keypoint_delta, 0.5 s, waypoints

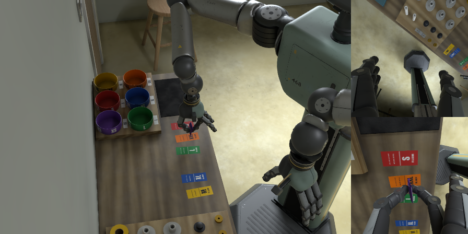R 60 1302 1118, 1 100 0, 98 -1 18, 0, tips 0 -10 146, 23 89 140, 0 7 148, -23 88 141. L 292 989 623, 0 100 0, -65 0 76, 126, tips 0 76 145, 23 -74 147, 0 -74 147, -23 -74 147. Base. Camera 2172, 0 74 67, 100 0 0

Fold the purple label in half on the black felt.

R474503618536501505535494505t500511495i500498501m500482492r500491504 L500500500 B500500500
